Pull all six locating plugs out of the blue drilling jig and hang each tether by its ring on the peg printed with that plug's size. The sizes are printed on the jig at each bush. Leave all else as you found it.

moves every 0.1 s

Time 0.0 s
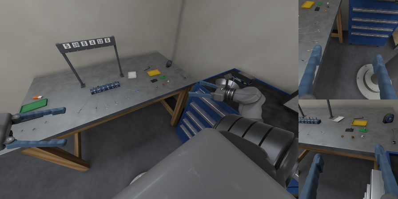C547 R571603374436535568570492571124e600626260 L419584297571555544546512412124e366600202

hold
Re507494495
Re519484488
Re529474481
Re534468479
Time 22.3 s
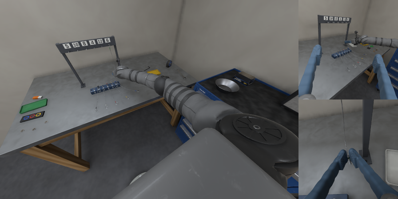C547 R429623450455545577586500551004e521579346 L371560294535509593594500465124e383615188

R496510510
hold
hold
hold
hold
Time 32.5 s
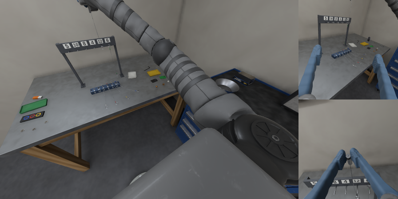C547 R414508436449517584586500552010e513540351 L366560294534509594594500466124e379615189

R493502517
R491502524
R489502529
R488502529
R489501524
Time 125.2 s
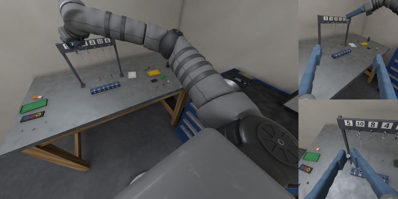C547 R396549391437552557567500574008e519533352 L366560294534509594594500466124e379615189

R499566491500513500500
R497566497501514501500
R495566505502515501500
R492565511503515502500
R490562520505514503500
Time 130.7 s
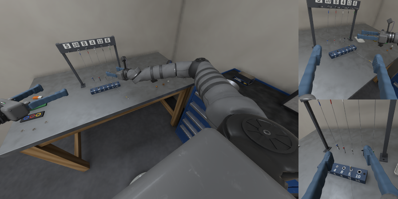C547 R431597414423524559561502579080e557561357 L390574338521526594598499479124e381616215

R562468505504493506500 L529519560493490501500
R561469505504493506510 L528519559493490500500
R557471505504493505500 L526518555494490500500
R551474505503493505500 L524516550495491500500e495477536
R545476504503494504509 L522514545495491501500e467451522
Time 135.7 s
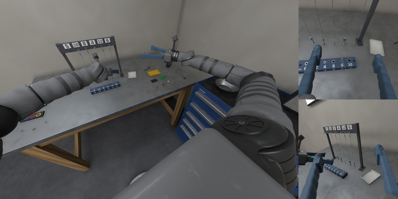C547 R494564420408500539539500592124e609563332 L423597409480551584597500523124e397552281

hold
hold
hold
hold
hold
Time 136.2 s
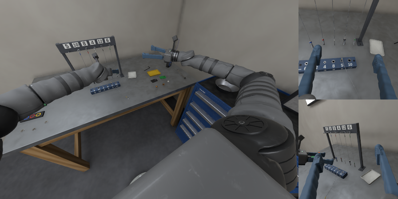C547 R494564420408500539539500592124e609563332 L423597409480551584597500523124e397552281

hold
hold
hold
hold
hold
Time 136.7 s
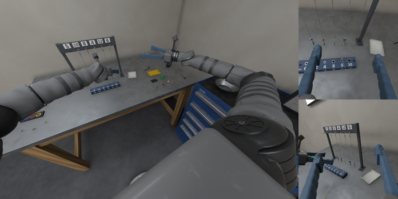C547 R494564420408500539539500592124e609563332 L423597409480551584597500523124e397552281

hold
hold
hold
hold
hold
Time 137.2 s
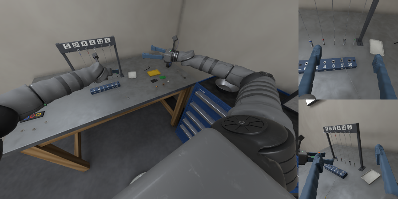C547 R494564420408500539539500592124e609563332 L423597409480551584597500523124e397552281

hold
hold
hold
hold
hold
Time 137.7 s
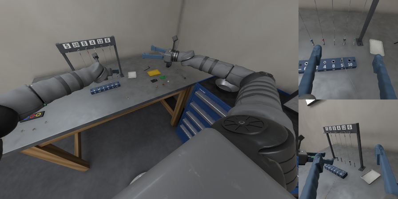C547 R494564420408500539539500592124e609563332 L423597409480551584597500523124e397552281

hold
hold
hold
hold
hold
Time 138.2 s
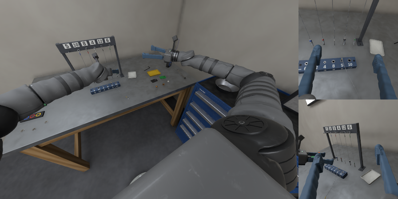C547 R494564420408500539539500592124e609563332 L423597409480551584597500523124e397552281

hold
hold
hold
hold
hold
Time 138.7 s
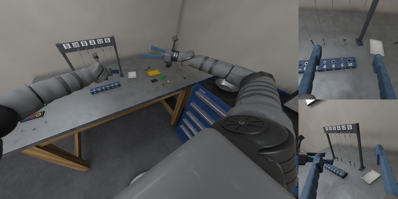C547 R494564420408500539539500592124e609563332 L423597409480551584597500523124e397552281

hold
hold
hold
L498506504500499500460
L495513509501497500460e511504506
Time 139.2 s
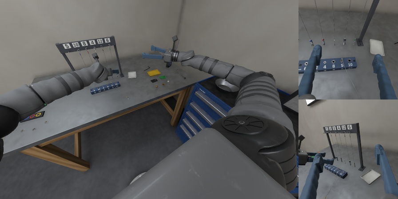C547 R500564418408500540540500592124e615563328 L429598408481551584598500522124e403553280

L492525516502494500460e522507511
L489533521503492501460e532509516
L488539524503491501460e542515519
L487541525504491502460e550521519
L489539522504492501460e551526516
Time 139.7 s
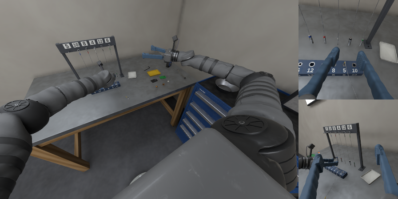C547 R500564418408500540540500592124e615563328 L424613417471548583594500533036e416558286

L492536517503494501480
L495532511502496501500
L497530505
L499526502
L500522500
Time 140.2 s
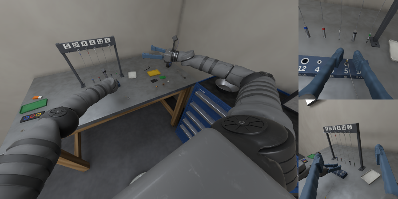C547 R493564420408500539539500592124e609563332 L415626423466546582592500538023e426569290

L500514500
hold
hold
hold
hold
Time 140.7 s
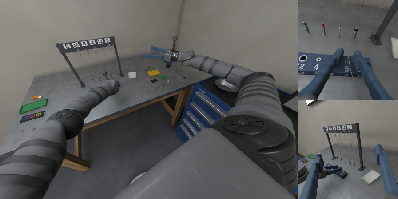C547 R494564420408500539539500592124e609563332 L415628422466545582592500538023e429572290

hold
hold
L500500500500499500477
hold
hold
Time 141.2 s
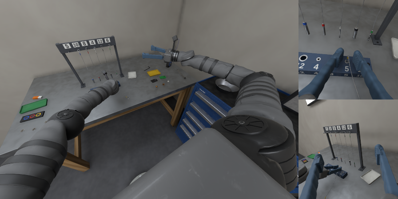C547 R494564420408500539539500592124e609563332 L415628422465545582592500539023e430573290

hold
L500500500
hold
hold
L500495500
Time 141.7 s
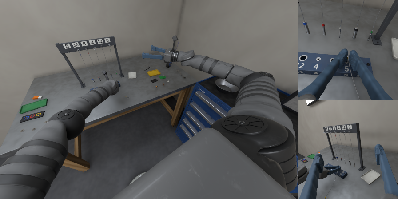C547 R493564420408500539539500592124e609563332 L415628423465545582592500539003e430573290

L500488500
L501477499500501500500
L503470497
R500500500 L510465488499504499500
L520463476498506499500
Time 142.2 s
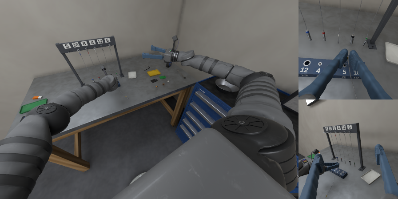C547 R494564420408500539539500592124e609563332 L417618421467545583593500537003e422564290

L528462465497509499500
L534462459496511499500
L537462457496511498500e462448483
L539462457496511498500e471450483
L542464459496510499500e481454485
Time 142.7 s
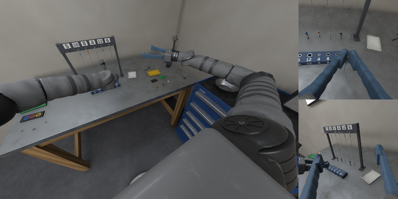C547 R500564418408500540540500592124e615563328 L438602402481549585598500522003e408543282

L546466461496510499500e489460488
L550467465497509499500e498464491
L552468468498508500500e504467494
L548468473498507500500e508469496
L541467478499505500500e510471496
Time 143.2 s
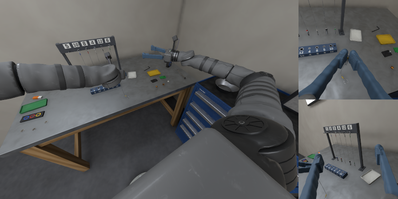C547 R494564420408500539539500592124e609563332 L452588390490552585599500512003e401528280

L528464485
L514463492500502500500
L501465498500501500500
L491467502501499500500
L482470505503498500500
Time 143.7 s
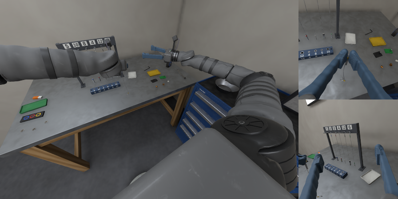C547 R500564418408500540540500592124e615563328 L461574386492552585600500509003e407518276

L476473508503497501500
L468473510504496501500e491490490
L463471512505495501500e490490489
L457467513506495502500e488490488
L452463515506494502500e488491487
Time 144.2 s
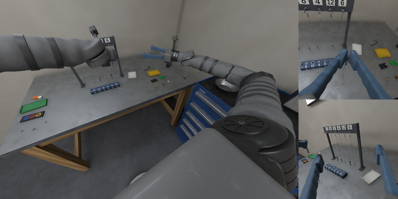C547 R494564420408500539539500592124e609563332 L441561392485546588599501516003e399514273

L447460516506494502500
L446459516507493502500
L445458516507493502500
L446458516507493502500
L445458516507494502500
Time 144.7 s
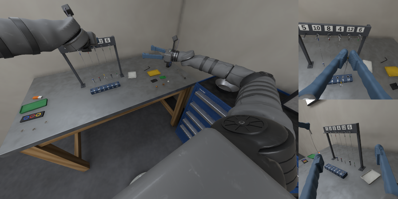C547 R494564420408500539539500592124e609563332 L418544399476537590597502526003e394512268

L445458516507494502500
L445458516507493502500e498497497
L445458517507493502500e501497499
L446458517507493502500
L446459516507493502500
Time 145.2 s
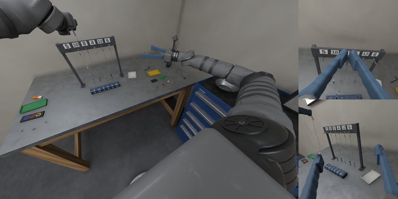C547 R493564420408500539539500592124e609563332 L395526406466528590594501535003e393511267

L449462515507494502500
L454465513506495502500
L460469512506495502500
L464472510505495502500
L470478509504496501500
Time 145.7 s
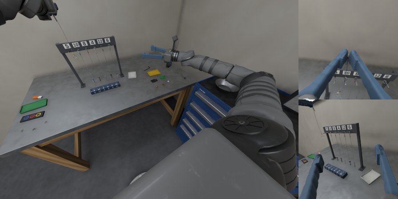C547 R493564420408500539539500592124e609563332 L377513411459520589591500542003e396513271

L477482507503497501500
L483487505503498501500
L489491503
L493495502
hold
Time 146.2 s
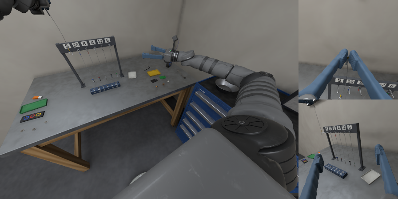C547 R500564418408500540540500592124e615563328 L378508412458517589591500543003e404515272

hold
hold
hold
hold
hold
